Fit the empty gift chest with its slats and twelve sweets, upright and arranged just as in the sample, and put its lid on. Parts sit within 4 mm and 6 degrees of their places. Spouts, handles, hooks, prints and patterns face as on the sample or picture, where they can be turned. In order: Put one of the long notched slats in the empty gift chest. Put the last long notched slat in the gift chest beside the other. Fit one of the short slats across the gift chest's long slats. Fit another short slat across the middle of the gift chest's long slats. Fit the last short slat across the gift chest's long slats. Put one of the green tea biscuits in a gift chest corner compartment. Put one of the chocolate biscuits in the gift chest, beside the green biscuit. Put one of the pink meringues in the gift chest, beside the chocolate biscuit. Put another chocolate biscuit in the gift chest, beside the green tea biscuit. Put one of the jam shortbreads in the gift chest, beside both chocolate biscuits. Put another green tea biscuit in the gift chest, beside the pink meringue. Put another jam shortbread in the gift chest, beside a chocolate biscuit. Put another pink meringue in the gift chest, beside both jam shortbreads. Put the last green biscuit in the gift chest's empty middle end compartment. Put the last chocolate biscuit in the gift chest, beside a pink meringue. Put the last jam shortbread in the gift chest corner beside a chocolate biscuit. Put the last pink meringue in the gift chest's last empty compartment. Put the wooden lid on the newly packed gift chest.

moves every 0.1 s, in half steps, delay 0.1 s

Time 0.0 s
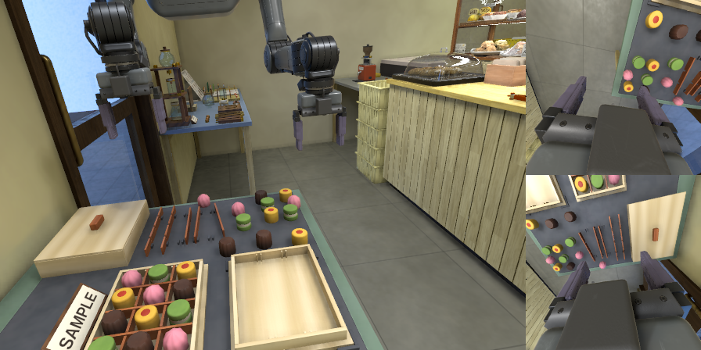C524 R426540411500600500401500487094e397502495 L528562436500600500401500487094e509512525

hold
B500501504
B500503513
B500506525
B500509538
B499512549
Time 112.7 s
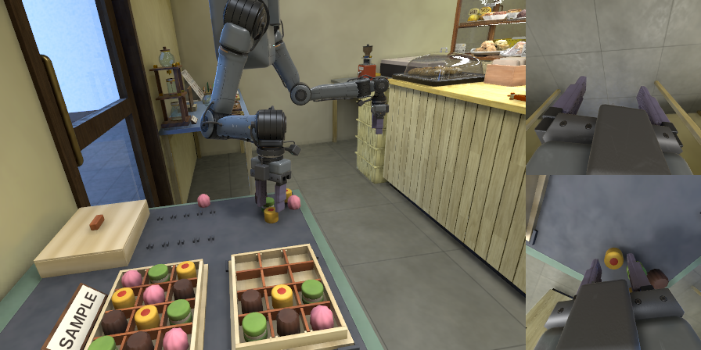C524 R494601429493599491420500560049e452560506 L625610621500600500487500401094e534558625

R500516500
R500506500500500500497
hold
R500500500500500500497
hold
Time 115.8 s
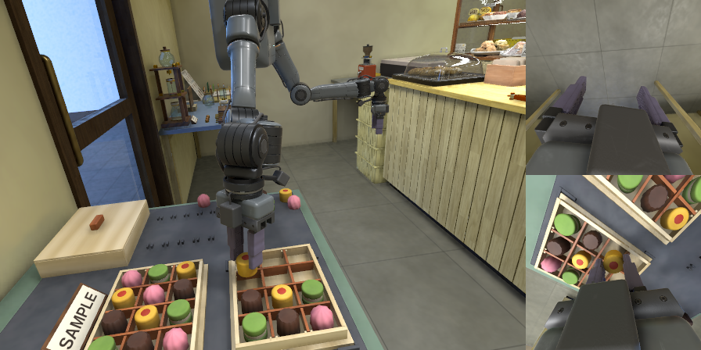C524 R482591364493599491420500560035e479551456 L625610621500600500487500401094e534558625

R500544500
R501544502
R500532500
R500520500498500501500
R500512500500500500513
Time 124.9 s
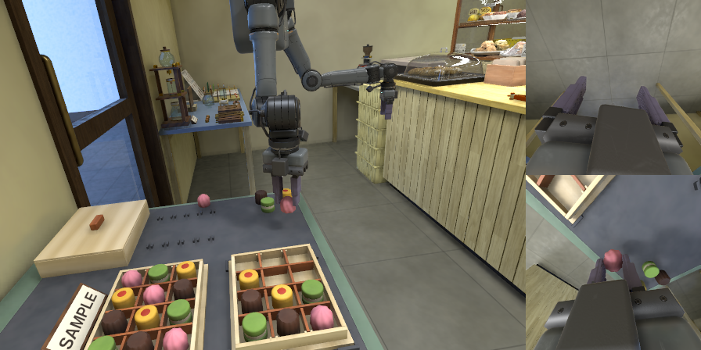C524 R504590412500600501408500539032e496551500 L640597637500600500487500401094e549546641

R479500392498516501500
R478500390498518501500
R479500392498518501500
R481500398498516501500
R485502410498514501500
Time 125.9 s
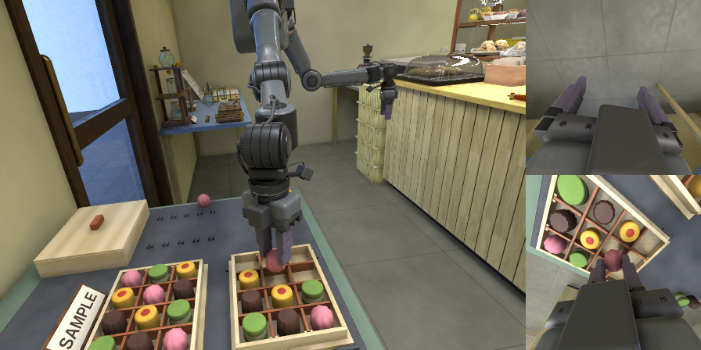C524 R496592366500600501421500561032e500523455 L640597636500600500487500401094e549546641

hold
R500522500
R501542502
R501544502
R500532500
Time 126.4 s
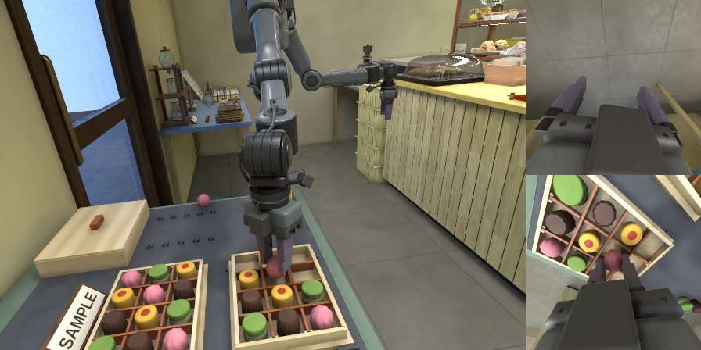C524 R496597366500600500420500561032e500522454 L640597637500600500487500401094e549546641

R499520498
R500512500500500500516
hold
hold
hold
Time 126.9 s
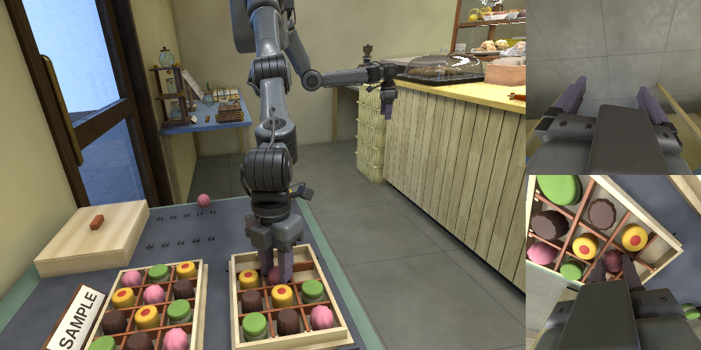C524 R496602366500600500420500561032e500519452 L640597637500600500487500401094e549546641

hold
hold
R500496500
R499478503
R497462511
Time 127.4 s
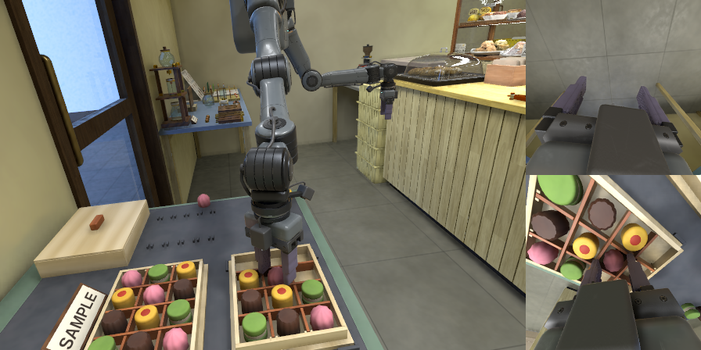C524 R496602366500600500421500561048e500519452 L640597637500600500487500401094e549546641

R496468541501496502500
R496482574501492502500
R498494596502490499500
R495498604502490499500
R494502605500490500500
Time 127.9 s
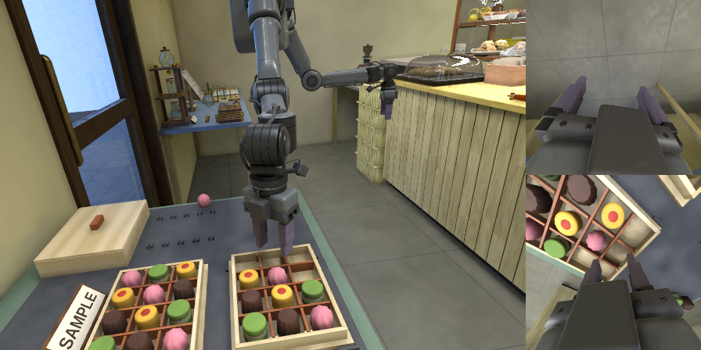C524 R495595380500600500418500557048e499537470 L640597637500600500487500401094e549546641

R493504608500490500500
R493504608502490499500
R494502605503490501500
R495502607501488502500
R493504608500488500500
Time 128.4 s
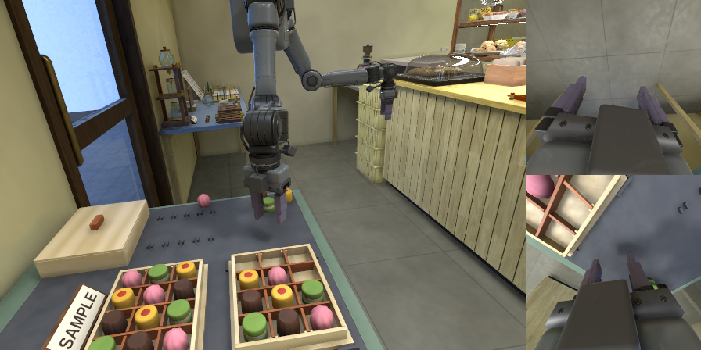C524 R494595409500600500413500549048e494550498 L640597637500600500487500401094e549546641

R493504608502490499500
R495502604503490501500
R496502593503490501500e485496587
R495502575502494499500e488494571
R498500545500496500500
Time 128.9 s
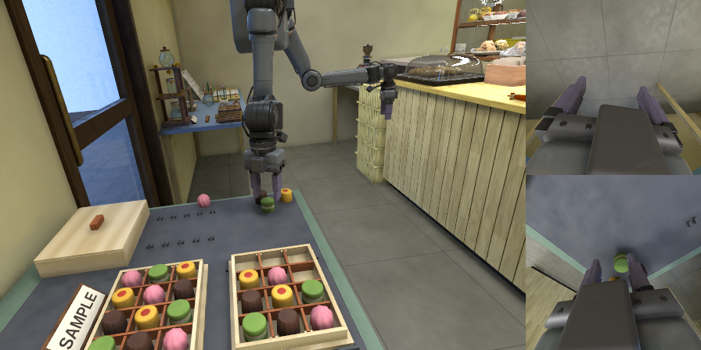C524 R492595437500600500408500539048e491553526 L640597637500600500487500401094e549546641

R500500516
hold
hold
hold
hold
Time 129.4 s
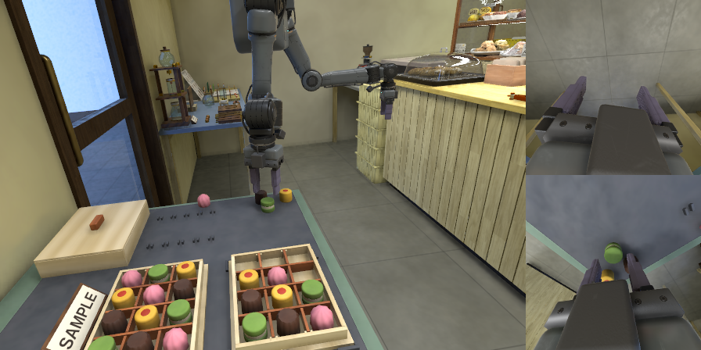C524 R492595443499600500407500538048e490552532 L640597637500600500487500401094e549546641

R500514500
R500530500500500500497
R500536500
R500532500
R498524501
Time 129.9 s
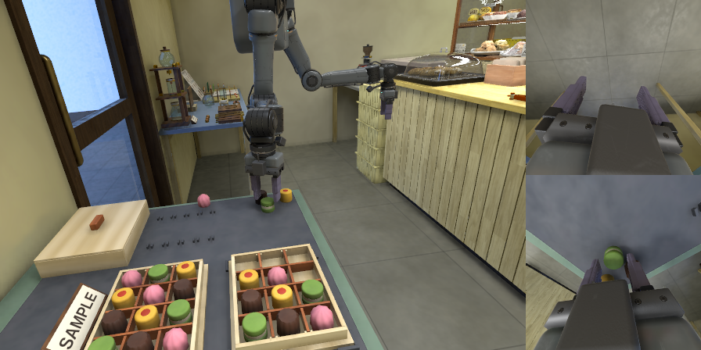C524 R492601443500600500407500538048e492552532 L640597637500600500487500401094e549546641

R500514500500500500497
R500506500
R499502498500500500497
hold
R500500500500500500497
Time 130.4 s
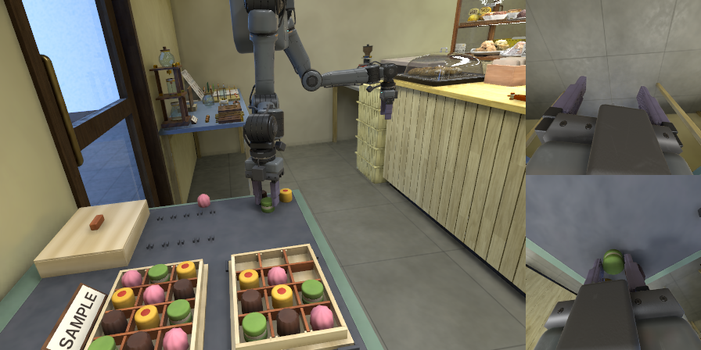C524 R491604443500600500407499538040e493552532 L640597637500600500487500401094e549546641

hold
R500500500500500500497
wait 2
Re511500503
hold
Re519500505
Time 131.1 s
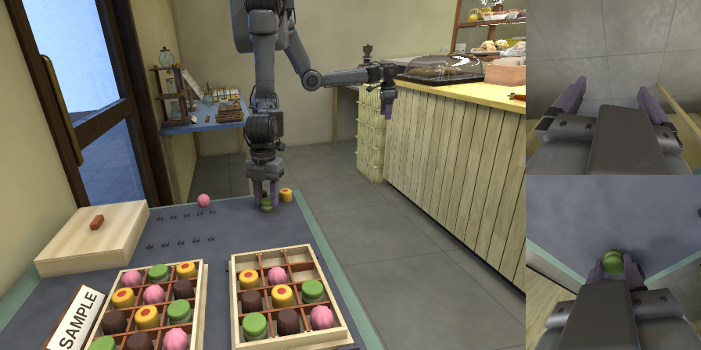C524 R491604443500600500407499538037e494552532 L640597637500600500487500401094e549546641

hold
R503490501e515500503
R500468500e509500499
R500446493e498502489
R500430477500502500500e492504470
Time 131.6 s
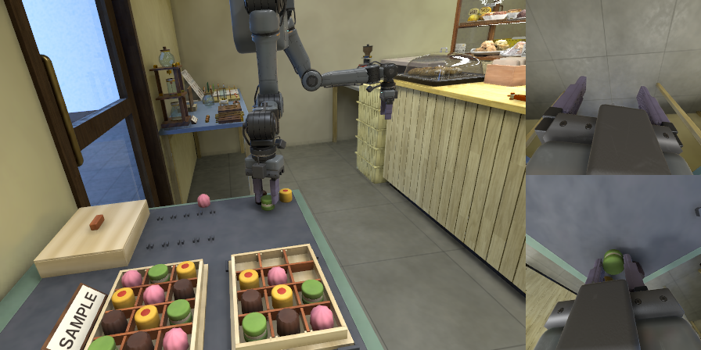C524 R492601443500600500407499538037e498552533 L640597637500600500487500401094e549546641

R500436452500506500500e489506444
R503466422500510500500e490504415
R503492401500512500500e493500400
R505500396500512500500e496492396
R505500396499512498500e498486397
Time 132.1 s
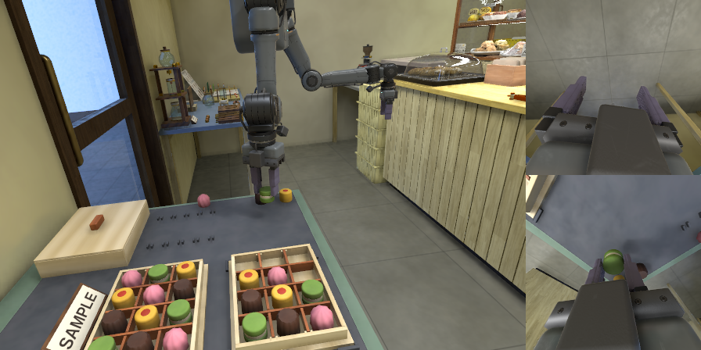C524 R492589427499600500410499544037e496553516 L640597637500600500487500401094e549546641

R504500394499512498500
R504500394500512500500
R505498396498512501500
R504500399498512501500
R504502407498510501500
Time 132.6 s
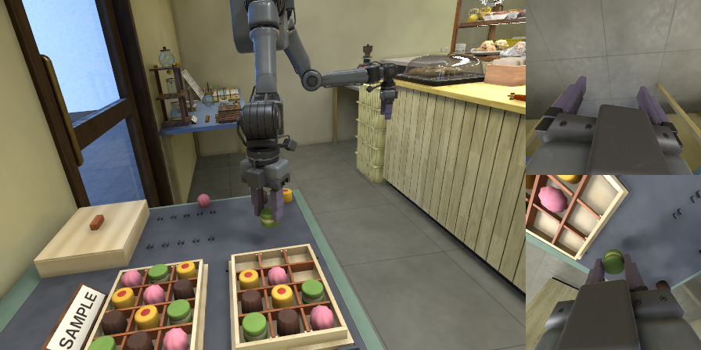C524 R493589398500600501416500554037e496547487 L640597636500600500487500401094e549546641

R502504423497510499500
R501514446499508498500
R501518469500504500500
hold
hold
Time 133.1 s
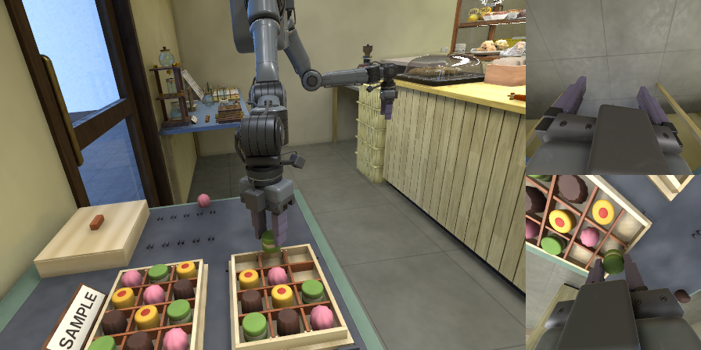C524 R494592380500600501420499560037e498537470 L640597636500600500487500401094e549546641

hold
R500500500
R500510500
R500532500
R500544500
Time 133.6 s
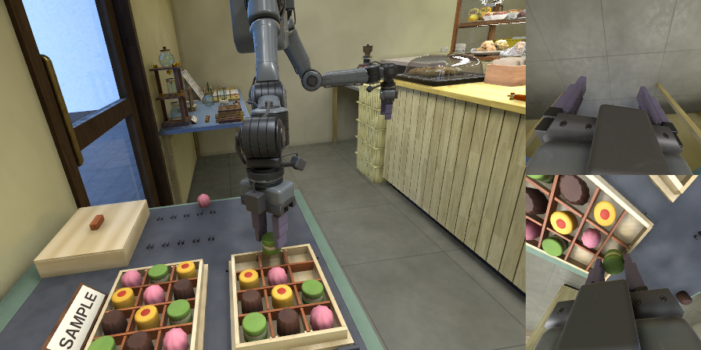C524 R494593380500600500420500560037e498537470 L640597637500600500487500401094e549546641

R500540500
R500526500
R500516500
R500508500500500500511
hold
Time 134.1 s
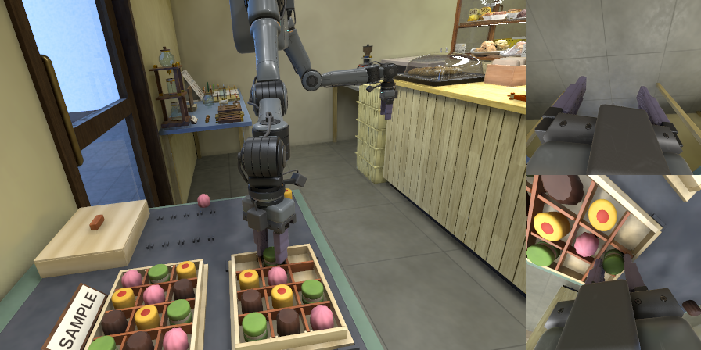C524 R494602380500600501420500560037e498536469 L640597637500600500487500401094e549546641

hold
hold
hold
hold
R500502500
Re492502502
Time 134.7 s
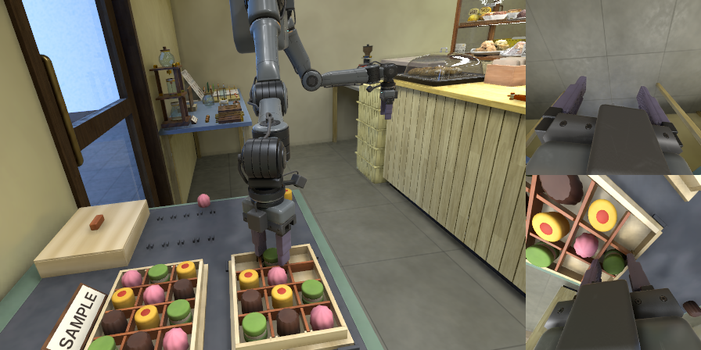C524 R494602380500600500420500560048e498536469 L640597637500600500487500401094e549546641

hold
Re485500502
hold
Re484496496
Re482492492
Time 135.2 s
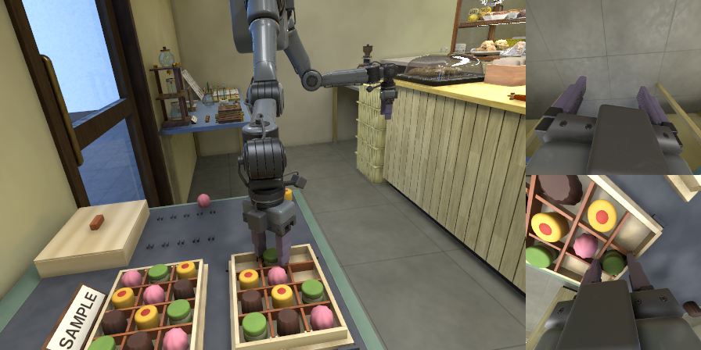C524 R494602380500600500420499560048e496536469 L640597637500600500487500401094e549546641

Re482490489
Re484488488
R500494500e487490489
R499474503e498498497
R499460514e511512515
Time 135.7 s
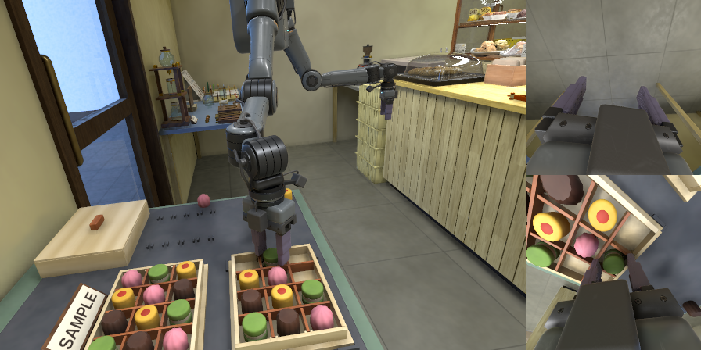C524 R494601380500600500420499560048e492534467 L640597637500600500487500401094e549546641

R498468549499502498500
R493482585500504500500
R490496607
R490500607502504499500
R489502605502504499500
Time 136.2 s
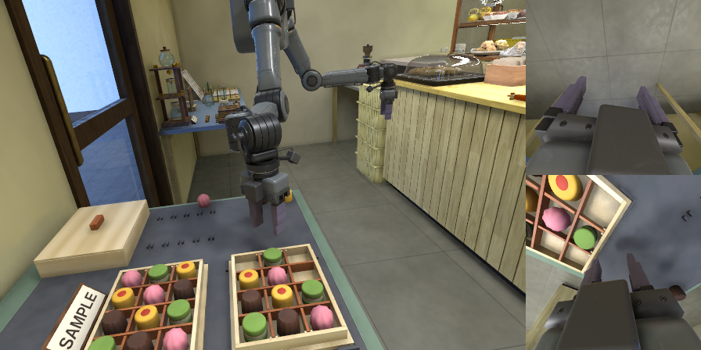C524 R492594398500600499422500562048e499544482 L640597637500600500487500401094e549546641

R490504607501504502500e547526586
R492504606e549520585
R492504606502504499500
R490502607502504499500
R492502606
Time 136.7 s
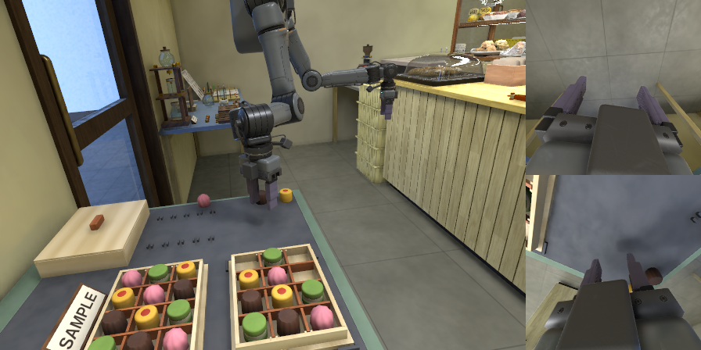C524 R489595427500600499424501565048e512551506 L640597637500600500487500401094e549546641

R492502606e546492580
R491502600501502502500e545488574
R492502583501504502500e536486562
R495502563502504499500e531488542
R497500534e520492519
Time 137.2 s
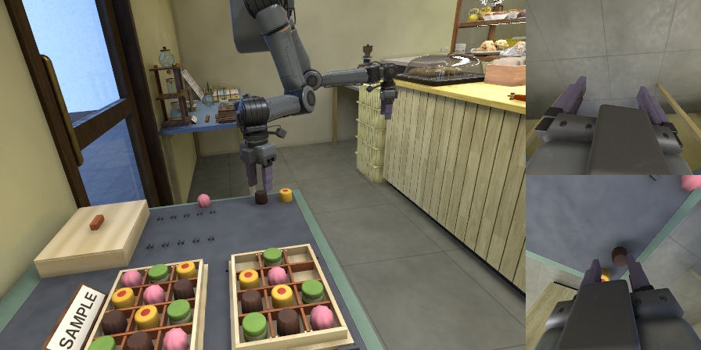C524 R487595453500600500426500567048e524549527 L640597637500600500487500401094e549546641

R499500510e506498503
Re499500498
hold
R500504500
R500516500e493502500
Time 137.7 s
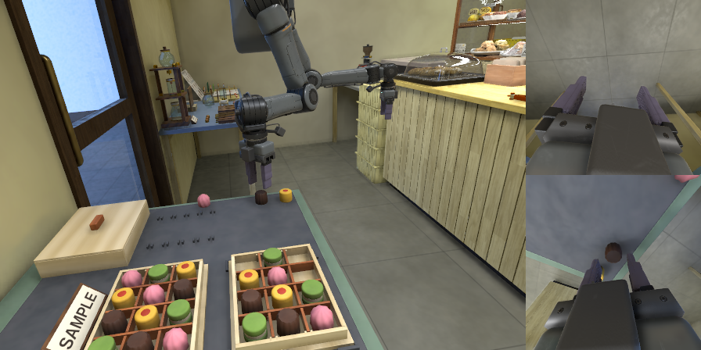C524 R487595456500600500426500567048e527548530 L640597637500600500487500401094e549546641

R500528500500500500497e485504502
R500534500e479506503
R499532503e480506502
R500522500e485506502
R500514500e488504503
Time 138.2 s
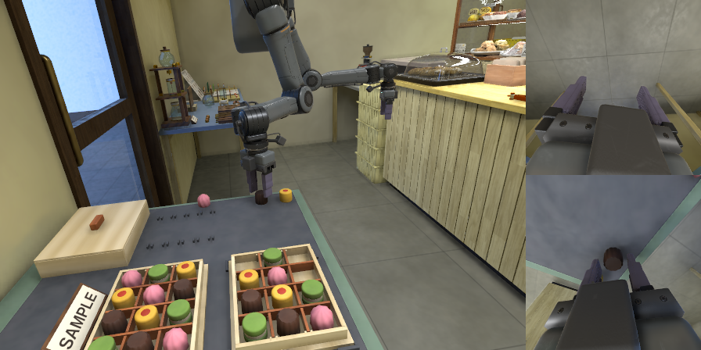C524 R487603456500600500426500567047e522549530 L640597637500600500487500401094e549546641

R502506499500502500497e494502501
hold
R500500500500500500497
hold
R500500500500500500497
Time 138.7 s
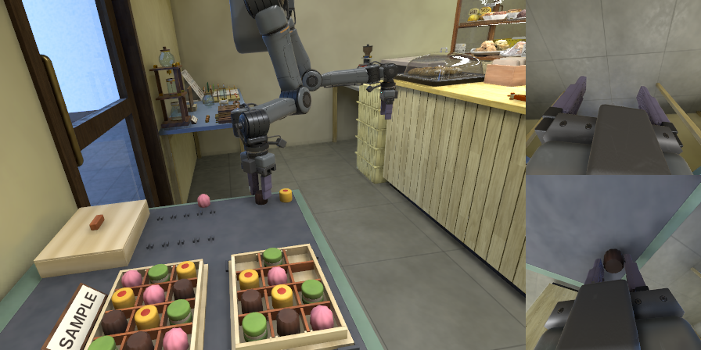C524 R487604456500600500426500568039e521550531 L640597637500600500487500401094e549546641

hold
R500500500500500500497
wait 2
R500494500
R500472500
R501450495
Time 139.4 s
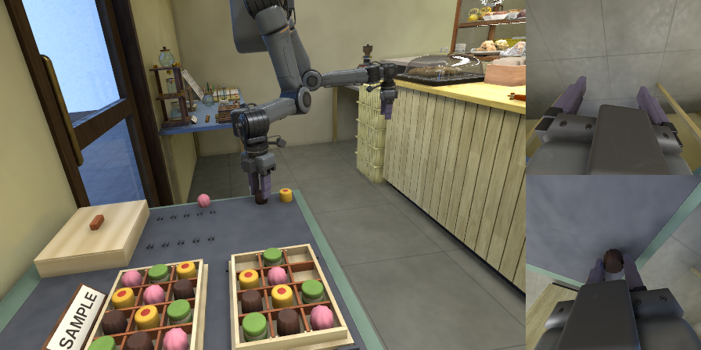C524 R487604456500600500427500568036e521550531 L640597637500600500487500401094e549546641

R506434478
R510434457500498500500e534490439
R518458427e492504442
R523486404501496502500e453516446
R523500396501496502500e443514438
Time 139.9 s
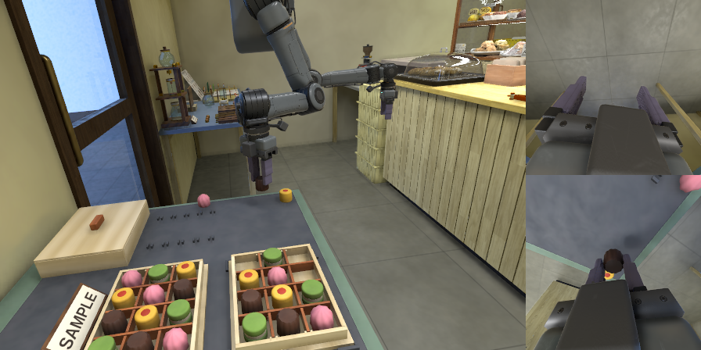C524 R489589446500600500426501567036e529548519 L640597637500600500487500401094e549546641

R527502394e451506427
R529500393499498498500
R528500392499496498500
R526500393
R527500394498496501500
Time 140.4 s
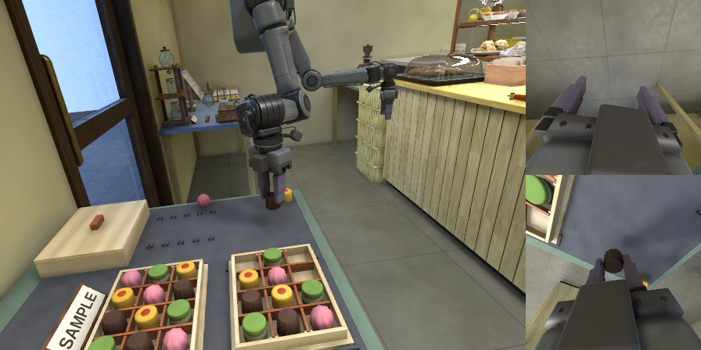C524 R497589418500600501424499565036e515549499 L640597637500600500487500401094e549546641

R529500393
R529502393499498498500
R528500392499498498500
R526500393
R525500400497496499500e467428406
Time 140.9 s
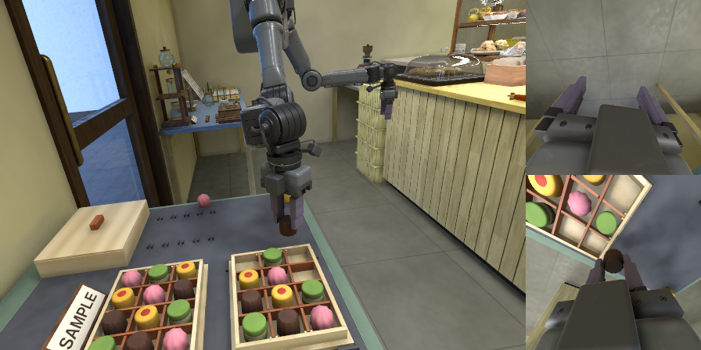C524 R504589389499600501422499563036e502540474 L640597637500600500487500401094e549546641

R523504413e476422415
R517510437498496497500
R510516462499498498500
R504514484
R501506495
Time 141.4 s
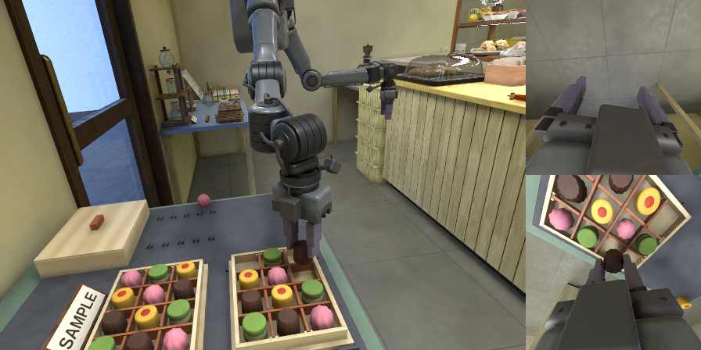C524 R509591369499600501420499560036e497522454 L640597636500600500487500401094e549546641

hold
hold
R502522499
R500542500
R498542501
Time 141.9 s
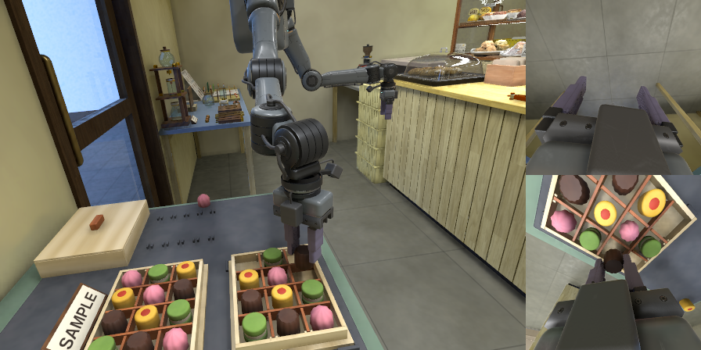C524 R510594368500600500420499560036e497520453 L640597637500600500487500401094e549546641

R499532498
R501520497
R500512500500500500513
hold
hold
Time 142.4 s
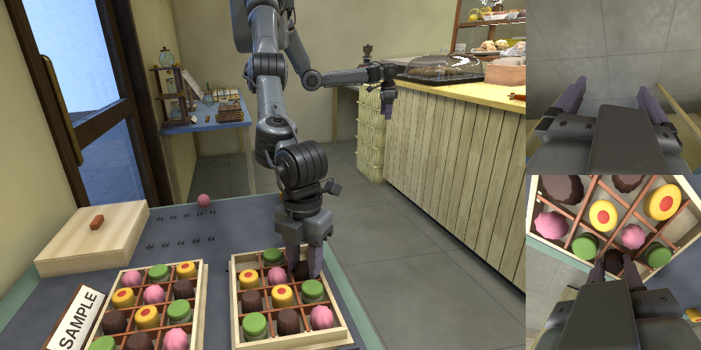C524 R509602368500600501420499561036e498517451 L640597637500600500487500401094e549546641

hold
hold
hold
R501496502
R502478503
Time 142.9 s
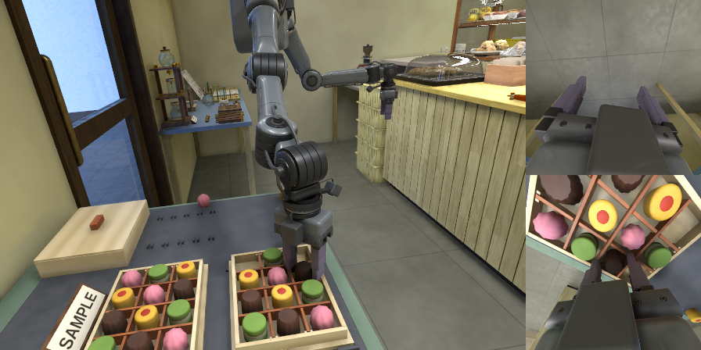C524 R509602368500600501420499560049e498517451 L640597637500600500487500401094e549546641

R503462512
R499466547501502497500e493562552
R497480583
R491494604502504499500
R493500608
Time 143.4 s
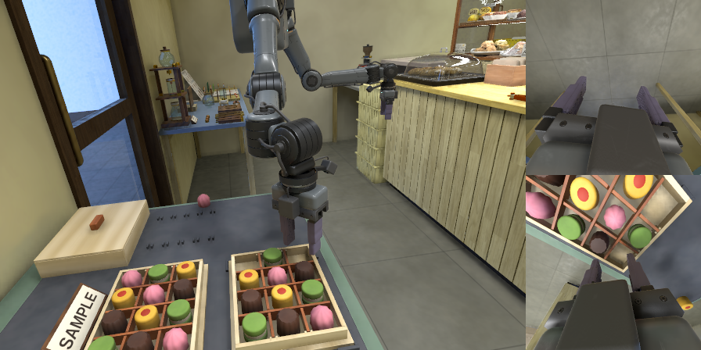C524 R509594380501600500421501561049e497531462 L640597637500600500487500401094e549546641

R495502607504504500500
R496504609
R497504608503502498500e563534589
R497504608503504498500e565524585
R497502608503504498500
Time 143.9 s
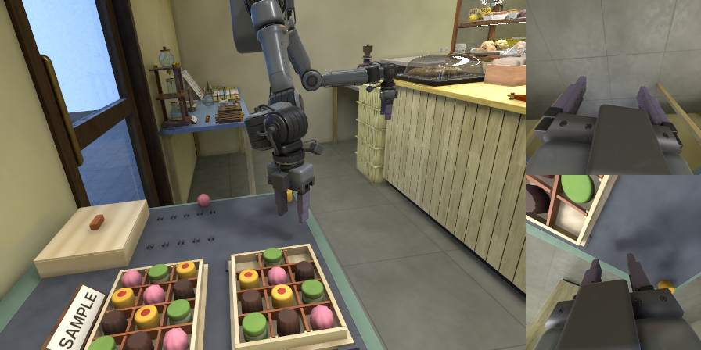C524 R507595409502600502423501564049e511546489 L640597637500600500487500401094e549546641

R497502608503502498500
R497502608503502498500
R497502608504504500500e551496584
R497502608e548490583
R497502603
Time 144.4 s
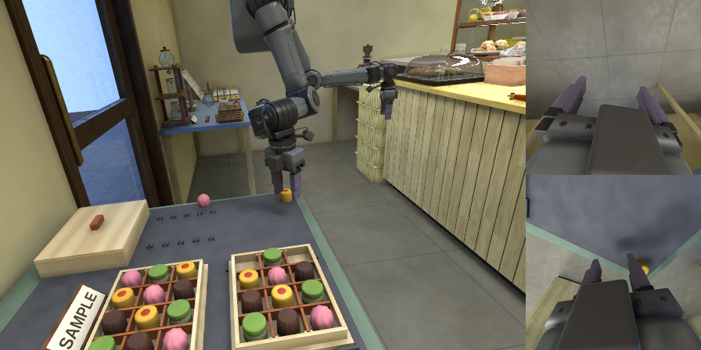C524 R506595439503600503425500566049e526549513 L640597637500600500487500401094e549546641

R498502589503502498500
R498502568
R499500535502502499500
hold
R500500500
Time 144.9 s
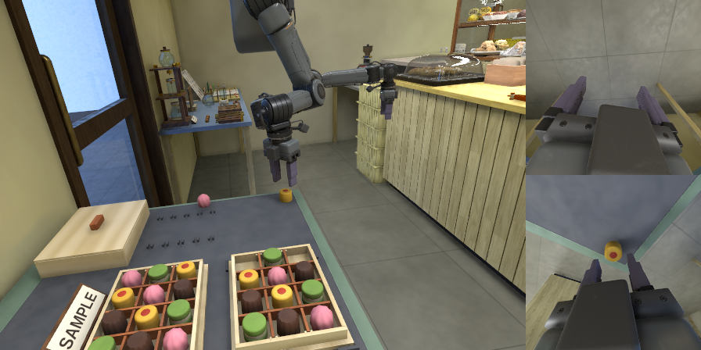C524 R505595456504600505426500568049e533545530 L640597637500600500487500401094e549546641

hold
hold
hold
R499514498e495502499
R500530500500500500497e488506495
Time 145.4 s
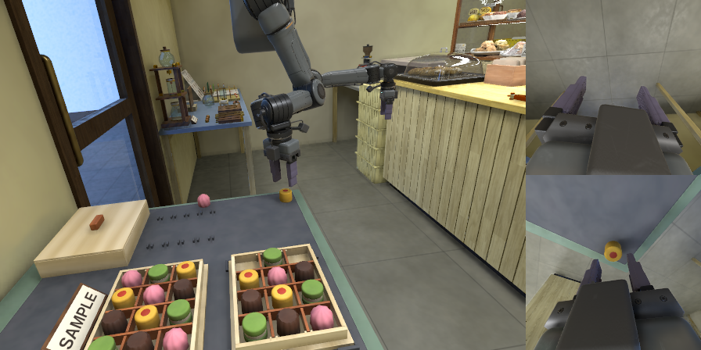C524 R505595456504600505426500568049e533545530 L640597637500600500487500401094e549546641

R498536501
R500532500e479508500
R500524500
R502514499499500498497
R500506500
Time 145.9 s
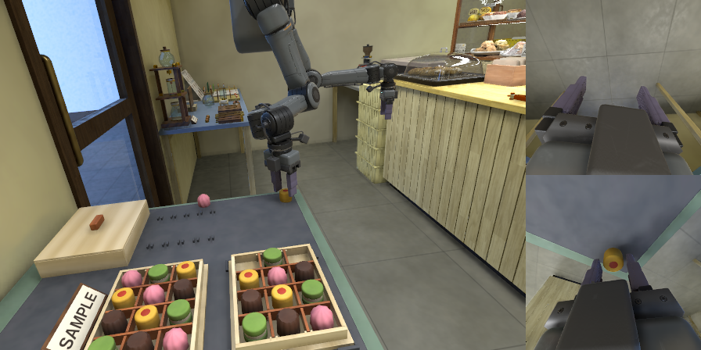C524 R505603456504600505426500568043e528547530 L640597637500600500487500401094e549546641

R500502500500500500497
hold
R500500500500500500497
hold
R500500500500500500497
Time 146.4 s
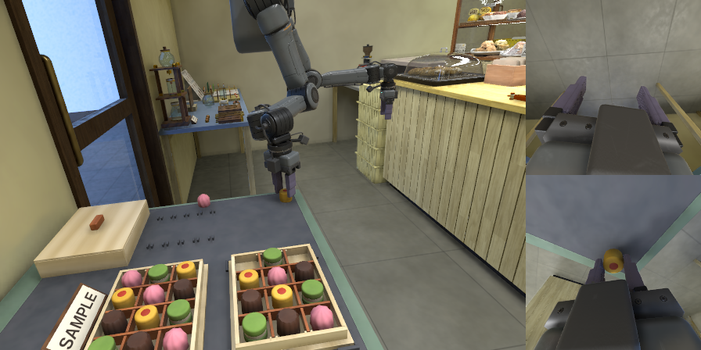C524 R505604456505600505426500568035e528548530 L640597637500600500487500401094e549546641

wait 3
R500488500
R500466500
R501442490
R502428476e555478455
R502440451500498500500e524492442
